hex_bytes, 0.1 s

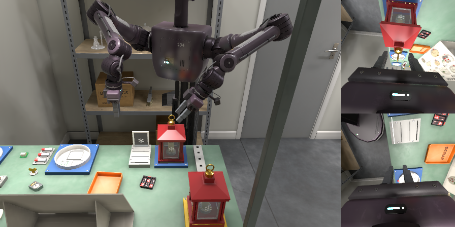R -224 559 947, 0 100 0, 2 0 -100, 26. L 45 546 913, -61 79 -1, 2 1 -100, 58. Base. Camera 1676, 1 51 86, 100 -2 0

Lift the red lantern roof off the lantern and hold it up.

800800800800800800C37800800800800800800782800800800
